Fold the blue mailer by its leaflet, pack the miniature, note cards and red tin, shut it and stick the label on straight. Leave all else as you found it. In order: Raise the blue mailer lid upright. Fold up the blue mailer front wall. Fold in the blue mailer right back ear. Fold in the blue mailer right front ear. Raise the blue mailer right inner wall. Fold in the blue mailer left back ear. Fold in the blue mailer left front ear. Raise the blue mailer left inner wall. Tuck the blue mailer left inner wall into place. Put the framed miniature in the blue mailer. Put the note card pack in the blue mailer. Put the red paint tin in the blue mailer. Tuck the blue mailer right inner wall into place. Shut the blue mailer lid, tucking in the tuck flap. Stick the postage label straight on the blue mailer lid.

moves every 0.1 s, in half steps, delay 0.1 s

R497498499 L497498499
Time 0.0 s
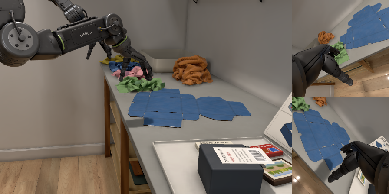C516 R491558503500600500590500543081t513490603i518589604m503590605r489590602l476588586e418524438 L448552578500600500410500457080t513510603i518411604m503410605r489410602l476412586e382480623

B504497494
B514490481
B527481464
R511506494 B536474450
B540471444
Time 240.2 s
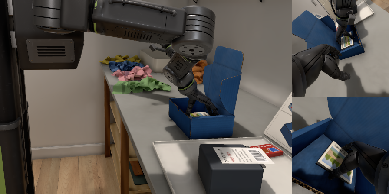C516 R548591497500600500597500523081t513494605i517596601m503595603r488594601l474595580e526512424 L533569539500600500440500580060t513497604i518424605m503424605r489424602l477422591e456516593

R497486499t500492496i500506496m500502498r500504498l501501499
R499470498t500491496i501505496m500499500r501501499l501498502
R496436497t499492497i501503498m500498501r501499500l501497502e504462491
R490408494i501499500e505442484
R469404480l501498501e504432473 Le504504498
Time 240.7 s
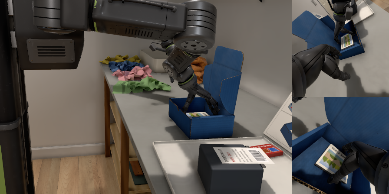C516 R547581497500600500597500523081t513485601i517596601m503595603r489595599l476593582e527506422 L533569539500600500440500580060t513497604i518424605m503424605r489424602l477422591e456516593

R446420459i501500500e499424469
R444448421e495436439
R460472388i500502499e488456402
R487488362e477476374
R507496357498496501500e465494360
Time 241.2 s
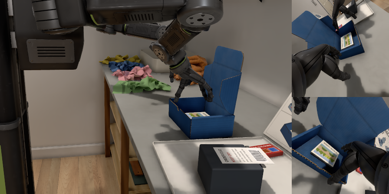C516 R539570480501600500597499523081t512485601i518594602m503595603r489595599l476592582e525494406 L533569539500600500440500580060t513497604i518424605m503424605r489424602l477422591e456516593

R520498380497476499500
R525498407497454495500
R527498428496440493500e445510389
R529496436495434491500e441518400
R531496436497434490500i500501499e439522412
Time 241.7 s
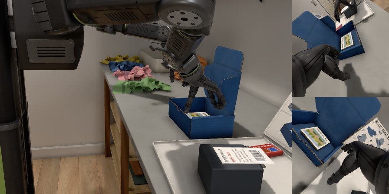C516 R544570459504600499584497554081t512485601i518594602m503595603r489595599l476592582e514495378 L533569539500600500440500580060t513497604i518424605m503424605r489424602l477422591e456516593

R532498437497432490500e444516426
R543500449497432490500e461516453
R558500464496432488500i500503498e487506484
R568502475497434486500e506510506
R574500481496436484500e511518512
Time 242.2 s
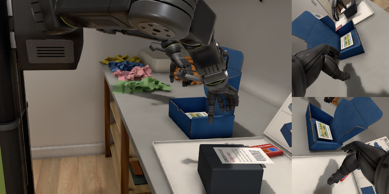C516 R556570448512599500546494589081t512485601i517591603m503595603r489595599l476592582e506497368 L533568539500600500440500580060t513497604i518424605m503424605r489424602l477422591e456516593

R574502481496436484500e518532520
R572502482497434486500e521550527
R572498482499432485500e529548537
R570502483500432487500
R568502484499434485500
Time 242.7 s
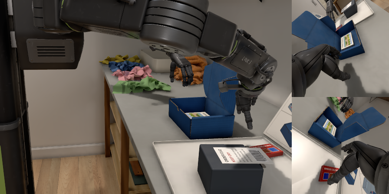C516 R573571444521598506496494600081t512485601i517592603m503595603r489595599l476592582e511506375 L533569539500600500440500580060t513497604i518424605m503424605r489424602l477422591e456516593

R562500485498440488500
R544500490499456489500
R526500493499474494500
hold
hold
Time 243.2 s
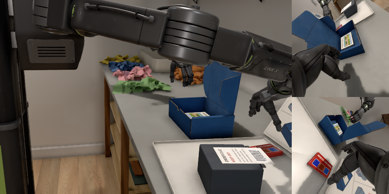C516 R583571442524596513465496594081t512485601i517592603m503595603r489595599l476592582e518511385 L533569539500600500440500580060t513497604i518424605m503424605r489424602l477422591e456516594

R499498498499500498500
hold
hold
R497516499t500502501i500497501m500497501r500498501l500498502
R498532496500498500500t500507502i500493502m500491502r500493503l500493505
R498542496t500507503m500488502r500489503l500491506
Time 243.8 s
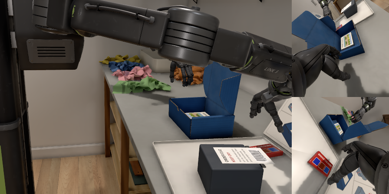C516 R583574442525596513465496593081t512487602i517587605m503592604r489593600l476590584e518513386 L533569539500600500440500580060t513497604i518424605m503424605r489424602l477422591e456516593

R500542496500496500500i501496500r500490502l500495503
R498538496499498498500m500497501l500497501
R497534499t500502501m500498500l500498501e504514516
R497530499m500499500e506510515
R497528499t500504500i500503498
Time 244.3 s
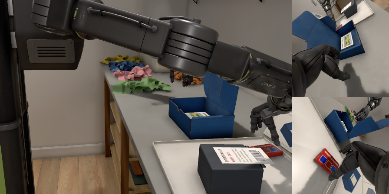C516 R583582441525596513463497593076t513493604i518580607m503582605r489583602l477582589e518517389 L533569539500600500440500580060t513497604i518424605m503424605r489424602l477422591e456516593

R497528499i500503498
R497530499t500502500i500506498m500499500
R498534501t500509502i500501500m500497500
R497536499t500500501i500503498m501500500
R497532499t500499500i500502499m500501500
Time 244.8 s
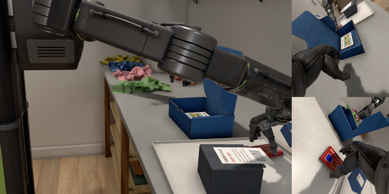C516 R583590441525596513463497593068t513500606i518580607m503581605r489583602l477582589e519521392 L533569539500600500440500580060t513497604i518424605m503424605r489424602l477422591e456516593

R497522499i500502499
Ri500503498
hold
hold
Rt500505501i500505499m500498500r500496500l500498501
Rt500512501i500501500m500496500
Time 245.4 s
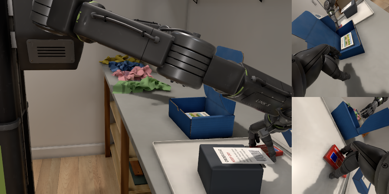C516 R583593441525596513463497593071t513497605i517580607m503582605r489582602l477581589e518523393 L533569539500600500440500580060t513497604i518424605m503424605r489424602l477422591e456516593

Rt501521501i500496501m500494500
Rt501521500i500492501m500494500
Rt501517499i500492501m500494500r500498500l500498501
Rt501512498i500493500m500495500r500497500
R498500501m500494500l500498501
